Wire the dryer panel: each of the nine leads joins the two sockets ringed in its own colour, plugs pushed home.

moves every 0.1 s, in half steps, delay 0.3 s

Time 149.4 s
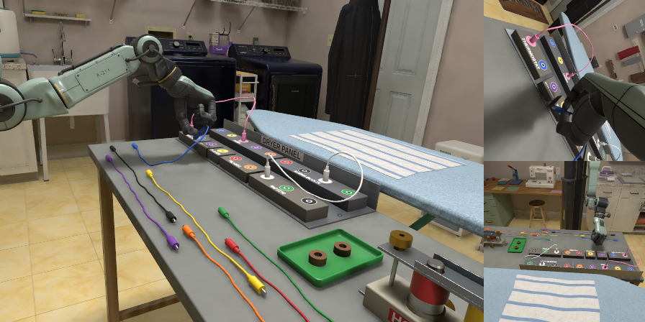C518 R475564496532591475562500579000t522541628i525565631m508554576r486552567e376538436

R488496550494446459500
R490498543501454462500
R491502537503460465500t504516492
R493504531506466468500
R494504528505470471500
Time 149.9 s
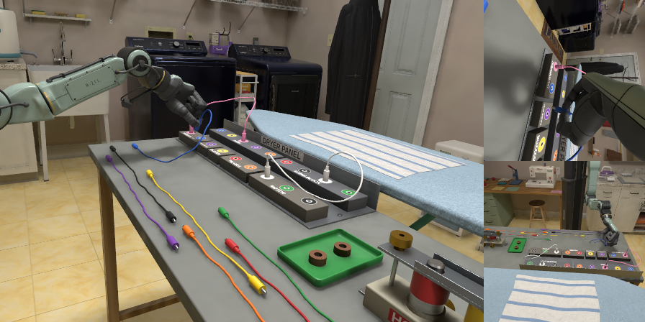C518 R473560514574568495506500600000t522541628i525565631m508554576r486552567e369540432

R496504524505474474500
R496506518507476477500t503515493i503486491
R495508516508480478500t503514493m500500499
R495510516507482479500t503511495i502489493r500500499
R497512515507482482500t503507498i502493496
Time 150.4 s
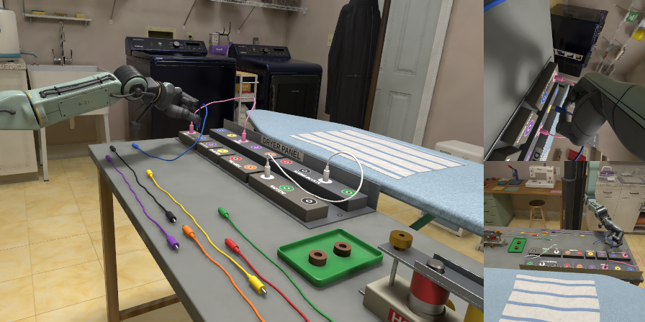C518 R471560524587543523474500597000t523541628i525565631m508554576r486552567e365540428

R500514513508486484500
R500518510506490488500
R498518507504492492500i501492495r500500501
R498516504
R498512501500498497500
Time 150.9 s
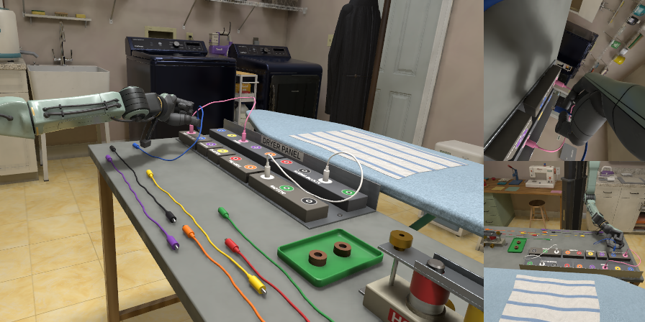C518 R471562529588524540459499591000t523540628i526565631m508554575r486552567e365540428

hold
hold
hold
hold
hold
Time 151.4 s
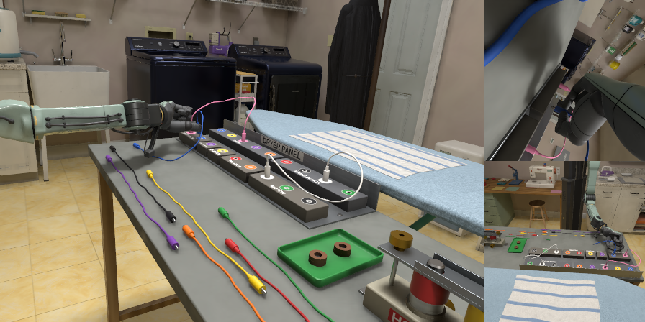C518 R470566530588520544455500590000t524540629i525565631m508554575r486552567e365540428

R502500503493500508500
R508498507488500517500
R511498507485500519500t502509496m500500501
R511502504485502519500t501508497
R507504502488502514500
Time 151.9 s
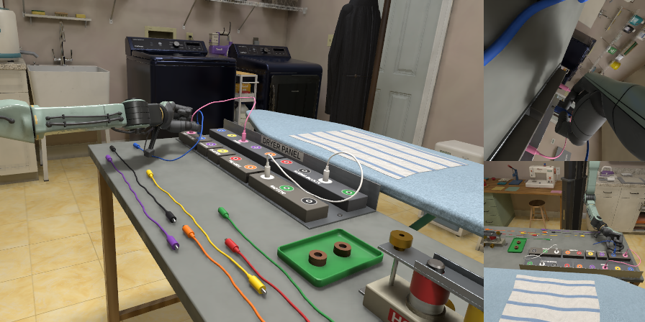C518 R470566530587523543455501589000t524540629i525565631m508554575r486552567e366540428

R503504500t502509496i502491494
R499510498t502507497i501493496
R500514500
R500514500
Rt502509496i502491495
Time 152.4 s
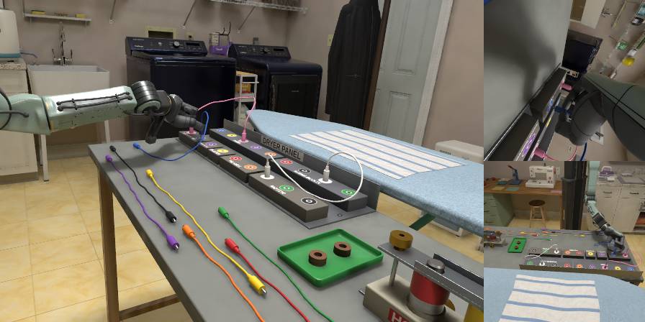C518 R472567531583539539456504590000t523540628i526565631m508554576r486552567e370539432

Rt502511495i502490493
Rt503513494i503488492
Rt503514493i503486491
R500508500501500502500t504521489i504480487r500499500
R499508498506500501500t505527484i506475481
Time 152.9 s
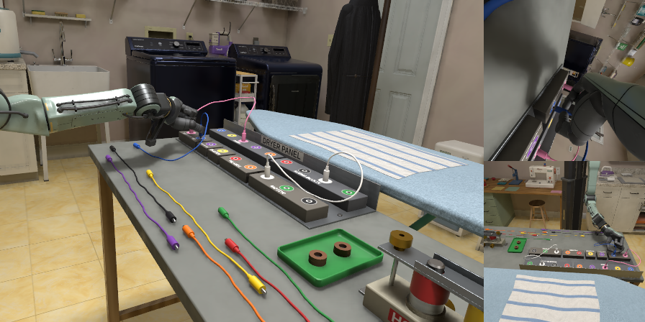C518 R472568531583539539456504590000t523541628i525565631m508554576r486552567e370539432

R500508497508500501500
R500510497507500502500t505529483i506473480
R500514497
R500520500502500499500
R500524500
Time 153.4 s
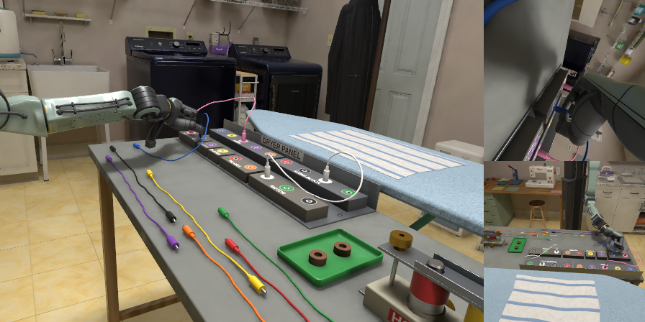C518 R472568531583538541456500590000t523541628i525565631m508554576r486551567e370540431

R499530498
R497534500t504528482
R498534501
R500536500
hold
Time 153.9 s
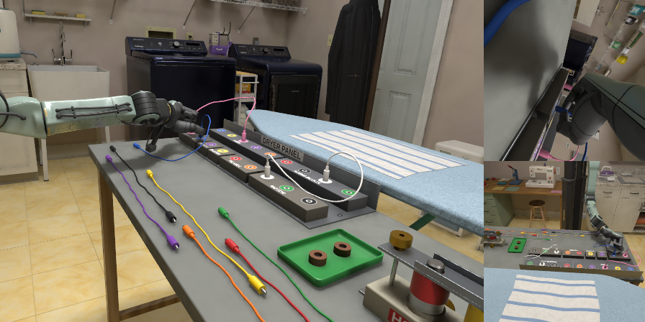C518 R472570530583537541456498590000t522542629i525565631m508554576r486551567e370539431

hold
R501516502
R501504502
R501498502
R501494502
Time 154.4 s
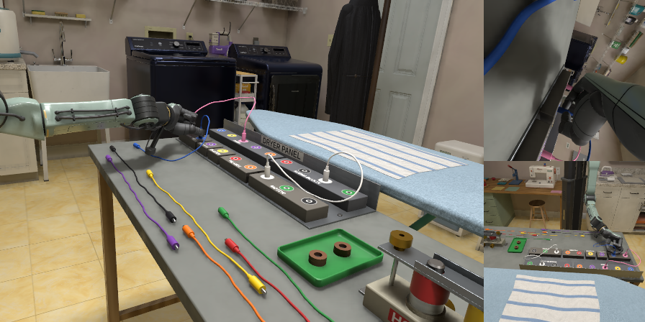C518 R472571530584536541456498590000t518543628i525566632m508554576r486551567e370539431

hold
hold
R500500500t505521487i505478484
R500504500t502508497i502492496
Rt500499500i500500501
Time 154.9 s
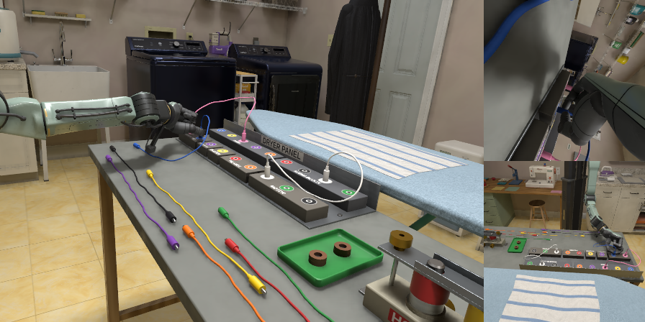C518 R472571530583537541456499590000t519542629i525566632m508554576r486551567e370540431

Ri500501500
R503506500t500499500
R502504499t500499500i499501499
R492498496t500497500i499503500
R483492491t502493500i499508499m500499504r500499503
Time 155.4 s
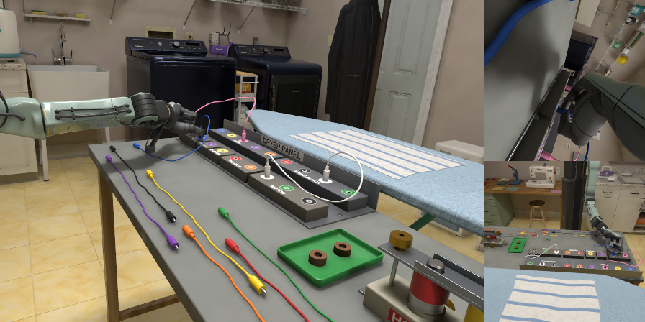C518 R472571530583537541456499590001t519541629i525567633m508554576r486551567e370540431

R468482484498500504500t502491501i499511499m500498508r500498507
R457472480497502510500t502491501i499511499m500498509r500497508
R461474482493506518500t502491500i499510499m499499508r500498508
R470480488488508524500t501491500i499509499m499500505
R478486492486510531500t500494499m500501504r500500503
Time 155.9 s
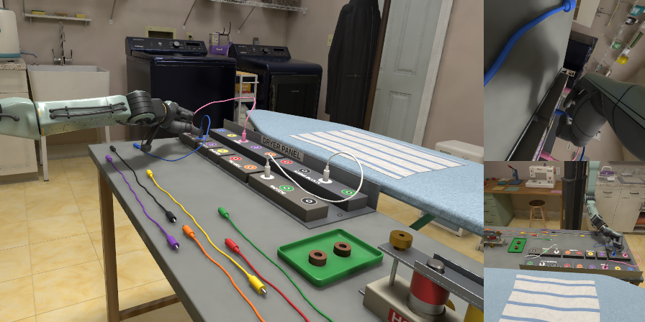C518 R468569528583538541456499590011t520534629i524575631m508553580r487550571e366540429

R482494493485514539500t500498500
R485498494483518543500t500501500m500500501r500500501
R484500492482522549500
R482502493486526554500
R481506492488532560500
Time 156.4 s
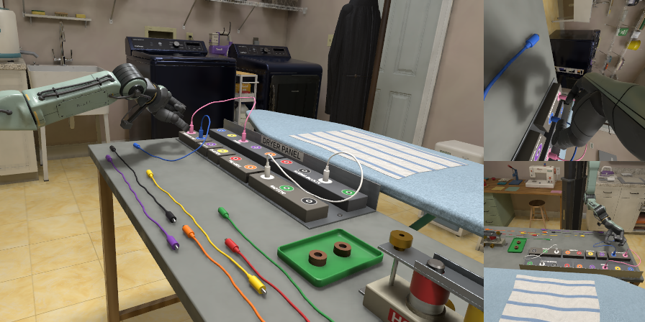C518 R460566524573562529464498593028t522523629i522587630m508553589r487548579e365540428

R476510488492540565500
R469512486496546566500
R464514483501554567500
R460514481509560564500
R454518477515562559500
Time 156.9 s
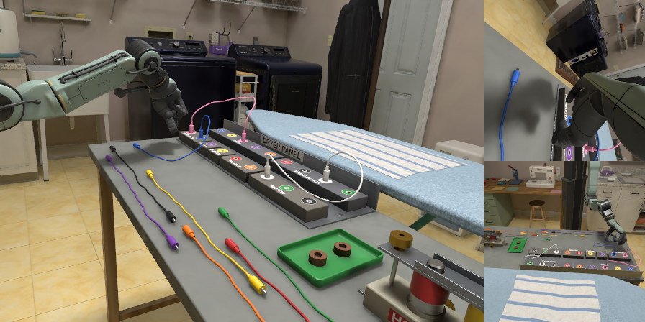C518 R453568521535593505493498600026t522525629i522587630m508552589r487548579e375538436

R452518477520564552500
R453518478522562541500
R456516479520556530500
R464514483515546519500
R473510488507536509500
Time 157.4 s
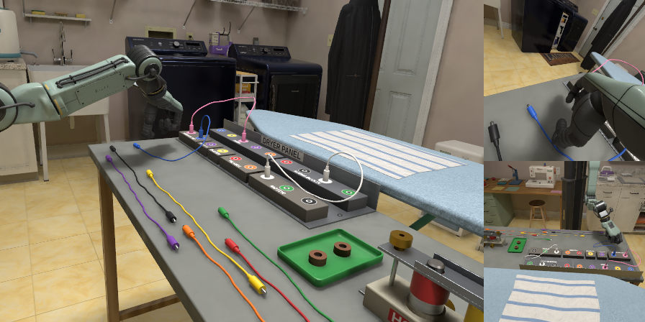C518 R439573515481597512548499588026t522525629i522588630m508552589r487548579e371539432

R482506493505522504500
R489504496503512500500
hold
hold
hold
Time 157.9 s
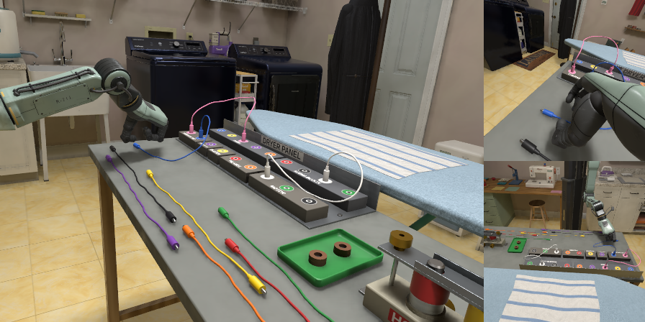C518 R430576512474591533578500562026t522525629i522588630m508552589r487548579e355540421

hold
hold
R493508508t500503500i500498500
R488518517t500505500i500495500
R483530523
R480536526t500504499i500495500
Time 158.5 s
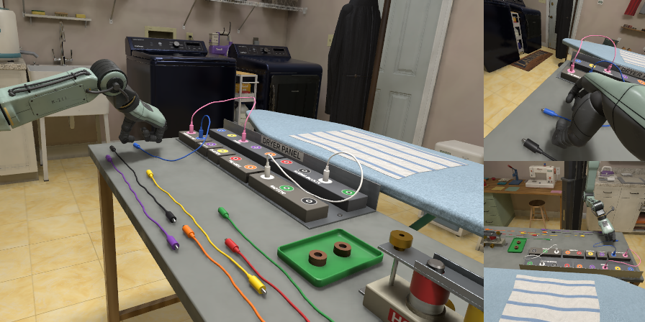C518 R429577513475591534580500561026t522525629i522587630m508552589r487548579e354540420

R483532518i500495500
R493522508t500502500i500495500
R498512501501502502500t500502500i500495500
Rt500503501i501495500
Rt500503501i501495500
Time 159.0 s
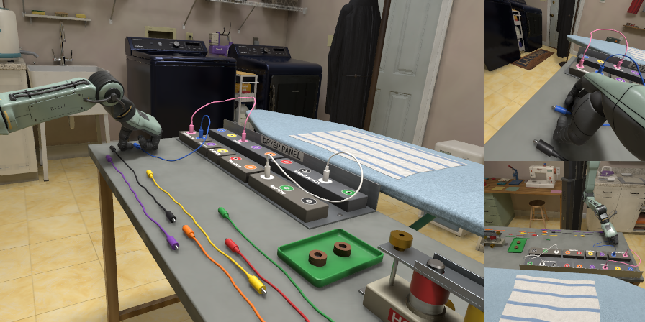C518 R425584518475591533580500561016t522531628i523580630m508552589r487548579e354540419

R500508503t500504501i501495500
Ri500495501
Rt499504501i500496501
Rt499504500i500495500
Rt499504500i500495500
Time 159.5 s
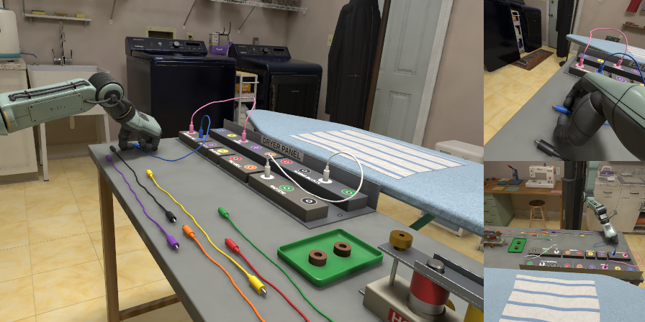C518 R425584518474590534580500560009t523534628i524573630m508552589r487548579e354540419

Rt499504500i501495500
Rt499504501i501495500
Rt499501500i500498499
Rt500505498i501495497m500500498r500501498
R500506500t500509496i501491494m500500496r500500496
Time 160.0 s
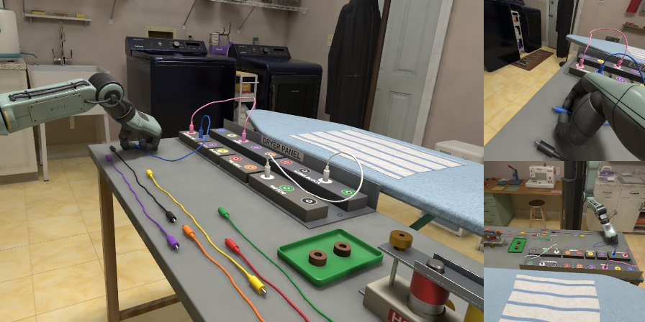C518 R425584518475590534580500560002t523538628i525567631m508552589r487548579e354540419

R500496500499498498500t501515493i503486491
R503482500499496498500t501515493m500500496r500500497
R509458505496494498500t501516493i503486492m500500496r500500497
R516438511492492493500t501511496i502490495m500500496r500500497
R526418518486488488500t501508497i502492497m500500496r500501497
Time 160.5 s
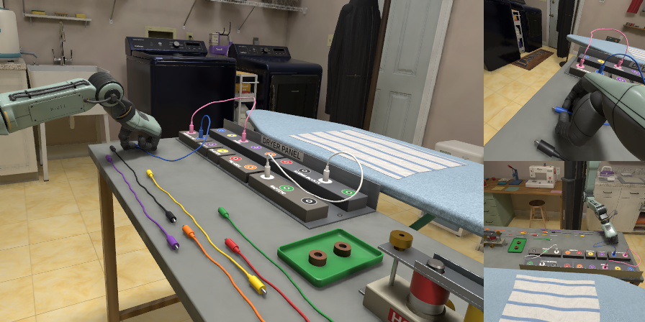C518 R425583518475591533579500561000t523540628i525565630m508552585r487548576e354540419

R540406525481484482500t501510496i502490495m500500496r500501497
R553404535475478474500t501512495i502489494r500501497
R563410542471474469500t502514493i502487492m500501497r500501497
R575424551469472463500t502516492i502486491
R581440556469468456500t502512494i501489494m500501498r500501498
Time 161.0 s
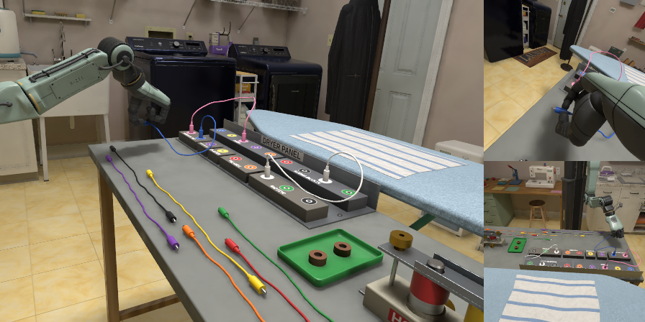C518 R432563522483597520572499569000t523540628i526565631m508552579r487549571e364540428

R587458559469466450500t501509496i501492496m500501498r500501498
R591476561471466446500t502510495i502491495r500502499
R593492562476464443500t502512494i502489493
R593506562480464442500t502514493i503487492
R588520558486466443500t502516492i502486491
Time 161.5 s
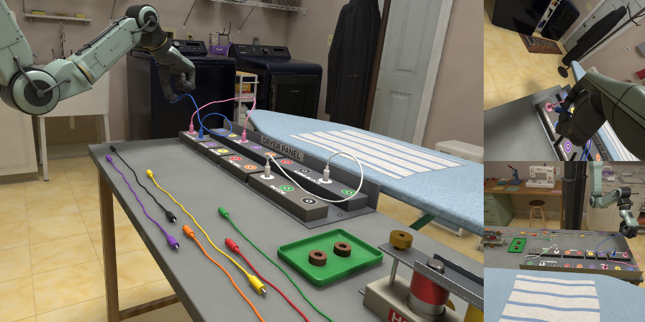C518 R459546537526596489545498589000t523540628i525565631m508554575r486551567e386531456

R580530552491468446500t502517491i503485490
R569544543496474452500m500500501
R555554536499478460500
R538558523501484472500t501518491i503483489
R521554511501490482500
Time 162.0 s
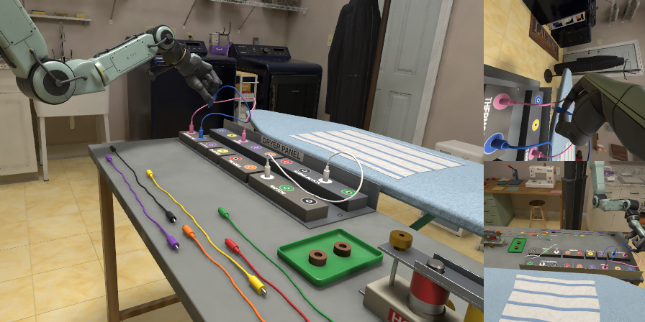C518 R482549551568572490518497598000t523540628i525565631m508554575r486552567e389528461

R508544504
R501532502
Rt501515493i502486492m500500499
R499504498t501511496i502489495r500500499
Rt501509497i501491496
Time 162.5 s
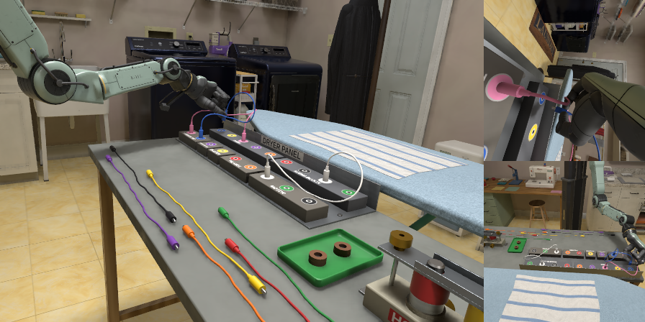C518 R490562556581558496507496600000t523540628i525565631m508554576r486552567e390528461

Rt501510496
Ri500490495
hold
hold
hold
